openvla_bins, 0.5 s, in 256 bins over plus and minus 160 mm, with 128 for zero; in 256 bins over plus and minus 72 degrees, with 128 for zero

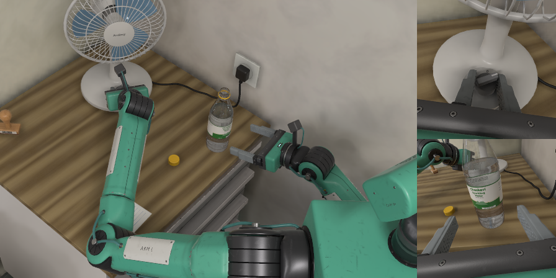R 96 2 1573, -82 -30 49, 56 -59 58, 91. L -251 -140 1700, -33 -29 90, 94 -19 28, 31. Camera 2150, 8 -65 -75

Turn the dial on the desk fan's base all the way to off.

128 128 128 128 128 128 212 128 128 128 128 128 128 63
